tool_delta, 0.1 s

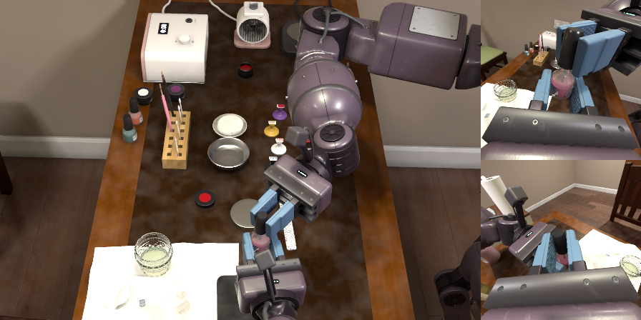R 54 781 598, -67 13 -73, -74 -2 67, 20. L 48 832 591, -17 0 98, 98 2 17, 30. Camera 1047, 2 73 68, 100 -2 0

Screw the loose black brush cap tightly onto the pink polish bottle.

R497499501500499500480 L502499500500500500470
